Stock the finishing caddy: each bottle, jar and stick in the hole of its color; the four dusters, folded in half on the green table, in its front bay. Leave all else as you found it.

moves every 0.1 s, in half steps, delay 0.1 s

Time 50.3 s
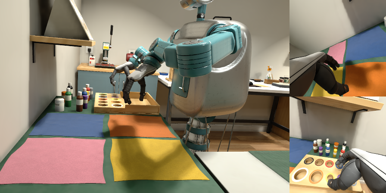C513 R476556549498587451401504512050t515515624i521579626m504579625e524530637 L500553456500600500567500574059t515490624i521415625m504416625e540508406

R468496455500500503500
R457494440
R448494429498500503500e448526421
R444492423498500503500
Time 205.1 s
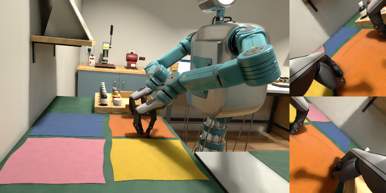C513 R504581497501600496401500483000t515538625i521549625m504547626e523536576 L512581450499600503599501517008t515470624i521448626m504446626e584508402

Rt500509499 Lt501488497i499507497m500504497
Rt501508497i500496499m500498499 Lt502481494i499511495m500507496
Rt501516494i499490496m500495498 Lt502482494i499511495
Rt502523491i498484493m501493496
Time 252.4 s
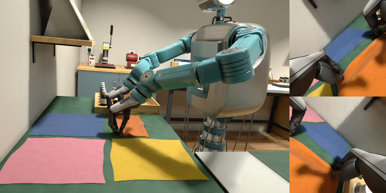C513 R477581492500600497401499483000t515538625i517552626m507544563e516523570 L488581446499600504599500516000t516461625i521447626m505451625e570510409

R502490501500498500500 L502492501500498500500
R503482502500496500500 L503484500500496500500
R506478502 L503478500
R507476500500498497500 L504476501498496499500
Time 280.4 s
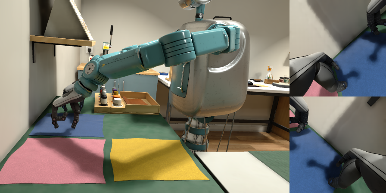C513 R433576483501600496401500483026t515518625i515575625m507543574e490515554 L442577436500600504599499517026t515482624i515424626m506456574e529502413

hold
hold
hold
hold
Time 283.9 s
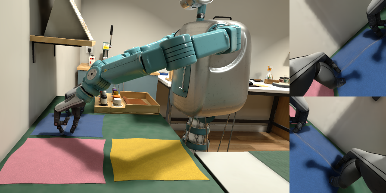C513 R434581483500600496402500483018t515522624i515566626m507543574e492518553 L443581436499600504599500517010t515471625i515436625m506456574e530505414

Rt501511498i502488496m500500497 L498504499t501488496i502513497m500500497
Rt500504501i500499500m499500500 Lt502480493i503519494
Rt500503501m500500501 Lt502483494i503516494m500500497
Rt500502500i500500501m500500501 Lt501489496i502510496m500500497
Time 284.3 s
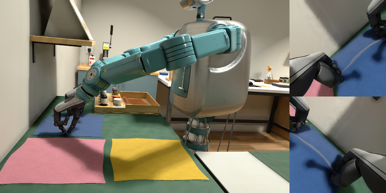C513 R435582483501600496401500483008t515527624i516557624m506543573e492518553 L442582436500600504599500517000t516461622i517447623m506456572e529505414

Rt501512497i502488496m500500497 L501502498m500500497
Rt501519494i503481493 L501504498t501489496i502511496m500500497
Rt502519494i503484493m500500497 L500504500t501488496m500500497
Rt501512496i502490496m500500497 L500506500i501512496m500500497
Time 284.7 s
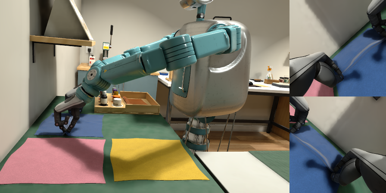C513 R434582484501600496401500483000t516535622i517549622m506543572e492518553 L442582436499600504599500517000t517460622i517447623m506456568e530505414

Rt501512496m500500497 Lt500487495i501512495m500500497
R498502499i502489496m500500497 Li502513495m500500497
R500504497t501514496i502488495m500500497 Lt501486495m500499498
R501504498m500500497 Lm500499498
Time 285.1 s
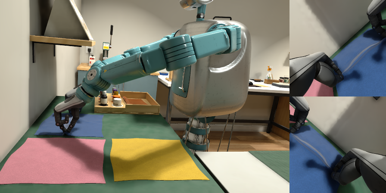C513 R434582484501600496401500483000t516535623i519549623m506544568e492518553 L442582436499600504599500517000t516461622i517448623m506456565e530505414

Rt501515495i498488494m500500497 L501506498
Ri495491496m500500497 Lt500486495i501514494
Ri496490495m500501498
Ri499487494 Lt501486495
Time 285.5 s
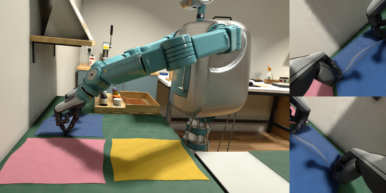C513 R435582483501600496402500483000t513538622i521548623m506544564e493518553 L442582437499600504599500517000t516460622i517447624m506455563e530506414

Rt503514495m500501499
hold
Ri501486494 Lt502487495
hold
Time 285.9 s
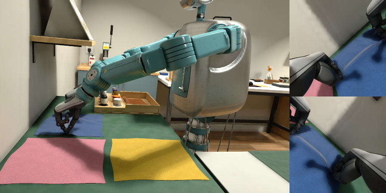C513 R435582483501600496402500483000t511538622i518548624m506545563e493518553 L442582436499600504599500517000t515458622i517449623m506455563e530506414

Rt505515495
Rt505516495i501486493
hold
R500502503 L501500498
R501496506502502501500 L504494498i502513494
R504488505i503485493 L506488499
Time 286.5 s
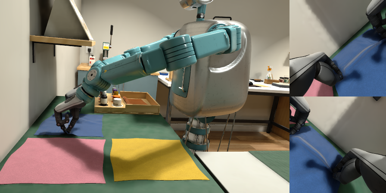C513 R435582483501600496402500483000t511538623i517547624m506545563e493518553 L443582436499600504599500517000t515458622i517449623m506455563e530506414

R508482503t506516494 L508482503
R510480503 L510480503
R512480504t506517494i503485493 L512480501
R518480503 L516480502t500503502i499496502m500501512
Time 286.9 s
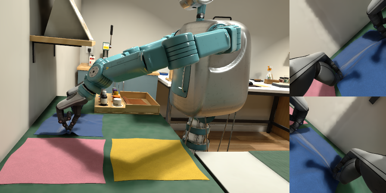C513 R436579484500600497401500484000t511537623i517547624m506545563e491517556 L444579436499600504599500517000t515458622i517449624m506455563e531504412

R515488503501500498500 L513486502t501501502i500499502
R506496502i503485493 L507494500t501499501
Li500503500
Lt501492498i501509497m500500499
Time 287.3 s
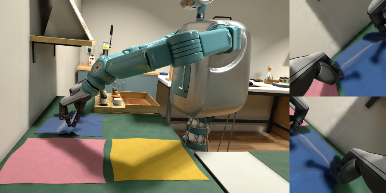C513 R439576485501600497401500484000t510537623i517547624m506545563e490517558 L447576437499600503599500517000t515460624i517447626m506456574e533502409

Ri503485493 Lt502485494i503516493m500500497
Lt501488496i502512495
Rt506518494 Lt500496499i500504499m500500497
Ri503485493 Lt500498499i500502499m500500499
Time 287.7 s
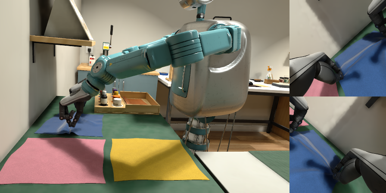C513 R439576485501600497401500484000t510537623i517546624m506545563e490517558 L447576437499600504599500517000t515458624i518449625m506456572e533502409

L497500500t500500499i500500499m500500501
Rt506520494i503483492 L496502502t500507500i499493500m500500503
Rt507521493 L496502502t500504500i499495500m500500503
L494502501t500507500i499493500
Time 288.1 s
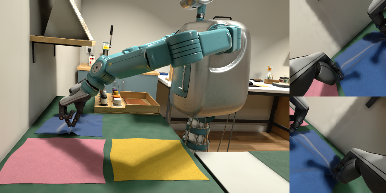C513 R439576485501600497401500484000t510537624i518546624m506545563e490517558 L446576437499600504599500517000t514460624i516446625m506456572e533502410

Ri503483491 L494502501t501502500i500497500
L496502502t501507500i500493500
L496502502t500503500i499497500
Rt507520493 L494502501t500507500i499493500
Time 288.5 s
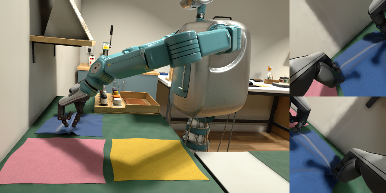C513 R439576484501600497401500484000t510539624i518546624m506545563e490517558 L445576437499600504599500517003t515467624i516440625m506456574e532503411

L494502501t500502500i499498500
L496502499t500507500i500493500
L496502502t500502500i500498500
L496502502t500506500i500493500
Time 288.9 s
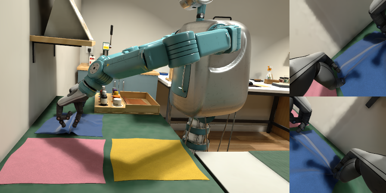C513 R439576485501600497401500484000t510539624i518546624m506545563e490517558 L444577437499600504599500517012t515472624i515434625m507456574e531503411

L496502502t500502500i500498500
L494502501t500507500i500493500
Lt500508500i500493500
hold
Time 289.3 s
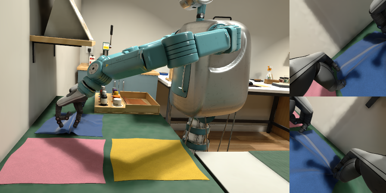C513 R439576485501600497401500484000t510539624i518547624m506545563e490517558 L443577438499600504599500517019t515477624i515428625m507456574e531503412

hold
hold
hold
L500506500
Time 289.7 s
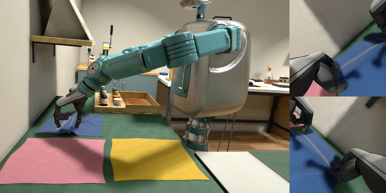C513 R439576485501600497401500484000t510539624i518547624m506545563e490517558 L443577438499600504599500517029t515484624i515422625m507456574e530503412

L500512500
L500516500
L500514500
L500514500
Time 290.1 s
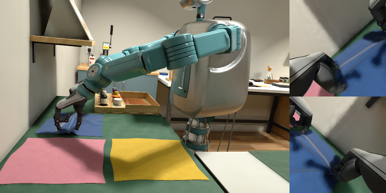C513 R439576485501600497401500484000t510539624i518547624m506545563e490517558 L443580438499600504599500517029t515484624i515422625m507456574e530505413

L500512500
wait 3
L499502502
L499504502
L500506500
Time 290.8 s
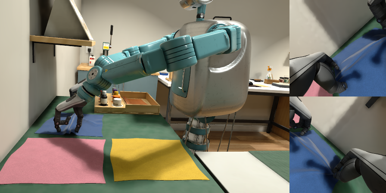C513 R439576485501600497401500484000t510539624i518547624m506545563e490517558 L443582438499600504599500517029t515484624i515423625m507456574e530506414

L500506500
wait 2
Lt501499501
L500508500
hold
L502508501
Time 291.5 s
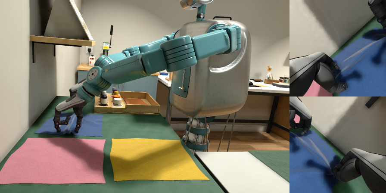C513 R439576485501600497401500484000t510539624i518547624m506545563e490517558 L443582438499600504599500517029t515484625i515423625m507456574e530506414

Li500499501
L500506500
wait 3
Lt500494500i500506500
Li500507500
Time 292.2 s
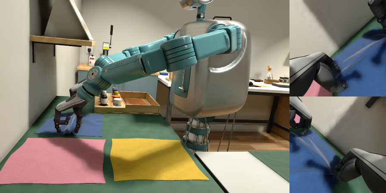C513 R439576485501600497401500484000t510539624i518547624m506545563e490517558 L443581438499600504599500517029t515484625i515424626m507456574e530506414

Lt500494499i500508499
L503508500t501493499i501504499
hold
hold
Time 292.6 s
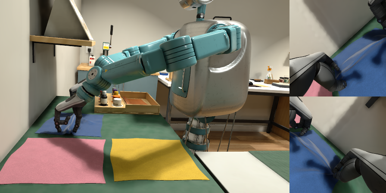C513 R439576485501600497401500484000t510539624i518547624m506545563e490517558 L443581438499600504599501517022t515479624i515426626m507456574e530506414

Li500501500
Lt500496500
Li500501500
Lt500495500
Lt500494500
Lt500498500
Lt501491498i501509499m500500499
L500506500t501483496i502517497m500500497
Lt502478494i503521495
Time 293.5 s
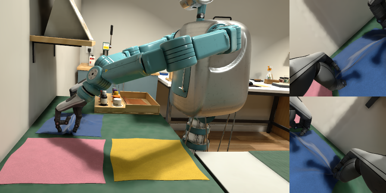C513 R439576485501600497401500484000t510539624i518547624m506545563e490517558 L443581438499600504599500517020t515477625i515427626m507456574e530506414

Lt501483495i502517495m500500497
L501504498t501490497i501511497m500500497
Lm500500497
L500504500t501492498i501508498m500500497
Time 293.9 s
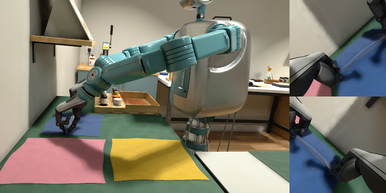C513 R439576485501600497401500484000t510539624i518546624m506545563e490517558 L443582438499600504599500517000t516459621i517443622m507456570e530506414

L501506498t501490497i501510497m500500497
Lm500500497
Lt501489496i502511496m500500497
Lt501488496i502512496m500500497
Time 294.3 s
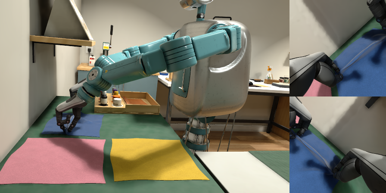C513 R439576485501600497401500484000t510539624i518546624m506545563e490517558 L443582438499600504599500517000t516459621i516444623m507456566e530506414

Lm500499498
hold
Lt501487496i502513495
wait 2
L500508497t501487495
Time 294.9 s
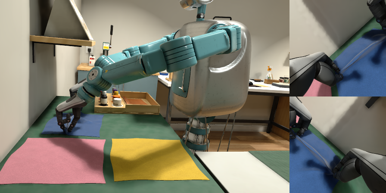C513 R439576485501600497401500484000t510539624i518546624m506545563e490517558 L443582438499600504599500517000t516458622i516444624m507455563e530506414

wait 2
R502496501 L502502497
R506490502500502500500 L504494498498502499500
R512484504 L506486499i503514494
R519480504 L509480501
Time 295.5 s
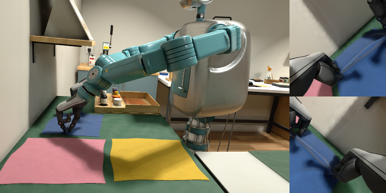C513 R440575485501600497401500484000t510539624i518546624m506545563e490517559 L444581438499600503599500516000t516458622i516443624m507455563e530506413

R524480505 L510478500
R527480504 L512478501t501487495i502515494
R528480505500500500500 L515478503500502497500
R528480505 L520476502
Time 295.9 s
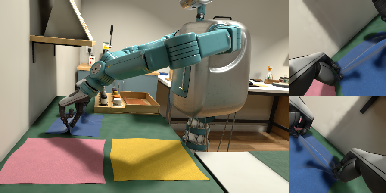C513 R445570486500600497401500484000t510539624i518546624m506545563e488516562 L446576438500600503599500516000t516458622i518443624m507455563e532504411

R527480504500498500500 L529476504500500500500
R527478504 L535476505500498500500
R528474502 L538476505
R527470504 L537474507
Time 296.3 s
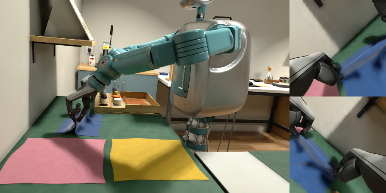C513 R451565487500600496401499483000t510539624i518546624m506545563e487516565 L452571439500600503599499516000t517458623i518443624m507455563e536501407

R525468506e491484509 L535472505500498500500
R525468506 L535468505e523478482
R527468504 L535464505
R527468504 L533460506
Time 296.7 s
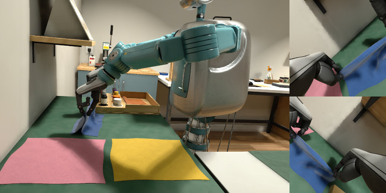C513 R456559488500600496401499483000t510539624i518546624m506545563e486513567 L460565440500600503599500517000t517458623i518443624m507455563e542498402

R525468506 L533458506
R524468505 L534458504
R524468505 L534458504
R525468503 L533458506
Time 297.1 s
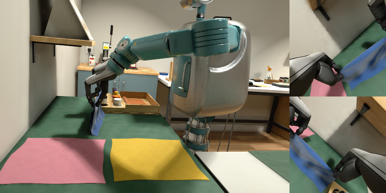C513 R462552489500600496401500483000t510539624i518546624m506545563e485511568 L467556441500600503599500517000t517458623i518443624m507455563e547494399

R522472503 L530460506
R518478503 L527464504
R512484504 L520474502
R509490501 L513484502
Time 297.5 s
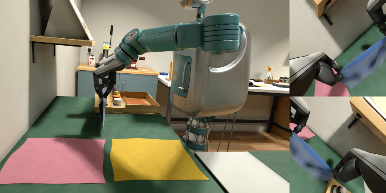C513 R466546489500600497401500483000t510539624i518546624m506545563e484509568 L474547442500600503599500517000t517458623i518443624m507455563e552491396

L506492502
hold
hold
hold
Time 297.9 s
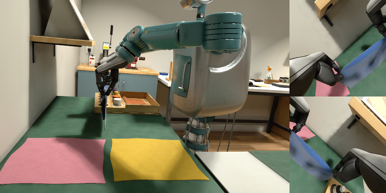C513 R467545490500600497401500483000t510539624i518546624m506545563e484509568 L475546443500600503599500517000t517458623i518443624m507455563e553490396

R500498500
hold
R500500500
hold
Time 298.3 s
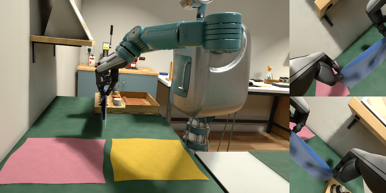C513 R467545490500600497401500483000t510539624i518546624m506545563e484509568 L475546443500600503599499517000t517458623i518443624m507455563e553490396

hold
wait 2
B492500500
B477501501
B462501501
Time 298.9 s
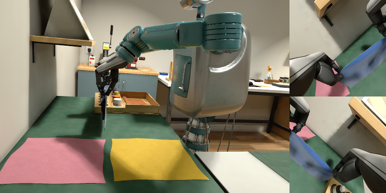C513 R467546490501600497401500483000t510539624i518546624m506545563e485509568 L475546443500600503599499517000t517458623i518443624m507455563e554490396

B453501501
B453501501
B461501501
B476501501
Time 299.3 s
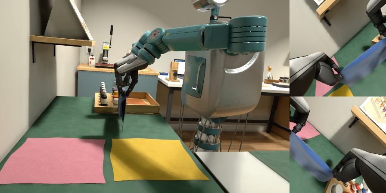C513 R487545493500600497401500483000t510539624i518546624m506545563e503509571 L495546446500600503598500517000t517458623i518443624m507455563e573490400

hold
hold
hold
hold
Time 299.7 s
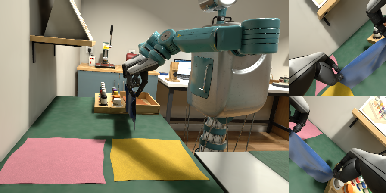C513 R493545494500600497401500483000t510539624i518546624m506545563e510509572 L501546447500600503598500517000t517458623i518443624m507455563e579490401

hold
hold
hold
hold
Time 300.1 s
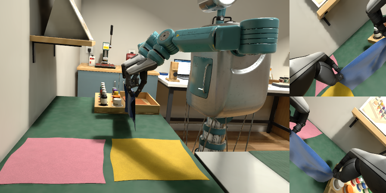C513 R492545494500600497401500483000t510539624i518546624m506545563e509509572 L500546447500600503598499517000t517458623i518443624m507455563e579490401

hold
hold
hold
hold
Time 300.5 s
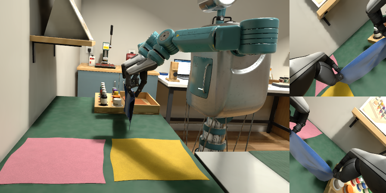C513 R492545494500600497401500483000t510539624i518546624m506545563e509509572 L500546447500600503598499517000t517458623i518443624m507455563e579490401

hold
hold
hold
hold
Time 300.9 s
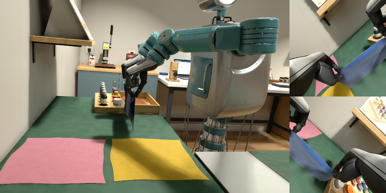C513 R492545494500600497401500483000t510539624i518546624m506545563e509509572 L500546447500600503598499517000t517458623i518443624m507455563e579490401

R510502503 L510502503
R521504505 L521502505
R530508506 L531504505502500501500
R531512508 L533508506
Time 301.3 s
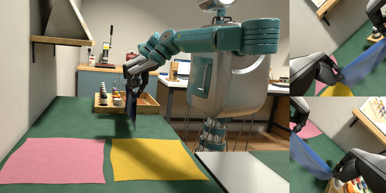C513 R494546495500600497401500483000t510539624i518546624m506545563e509509573 L502546448500600503598500517000t517458623i518443624m507455563e580490400

R515522506 L515520503
R494530501 L491530499500502500500
R478536497 L476536495
R470536494 L472534495
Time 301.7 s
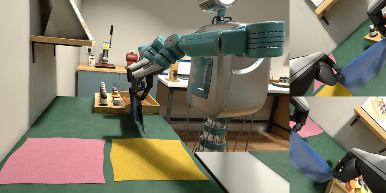C513 R498550496500600497401500483000t510539624i518546624m506545563e510512573 L505550448499600503599500517000t517458623i518443624m507455563e582492399

R469534495 L471534496
R468532497 L469532495
R468534497 L469532495
R469534495 L470532494
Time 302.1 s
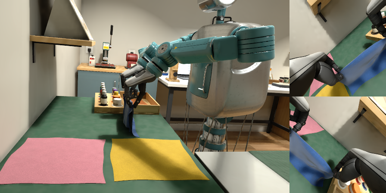C513 R491557495501600497401500483000t510539624i518546624m506545563e511515574 L499557447500600504599500516000t517458623i518443624m507455563e578495401

R470532494e502502497 L469532495e476508513
R472528495 L472530495
R473524496 L473524496
R475524497 L476522495
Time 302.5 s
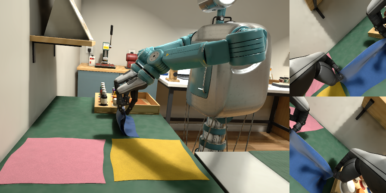C513 R485564493501600497401500483000t510539624i518546624m506545563e512516573 L493564446500600503599500516000t517458623i518443624m507455563e573497404

R475522497 L476520495
R476522495 L476522495
R478520497 L476522495
R478520497 L476520495
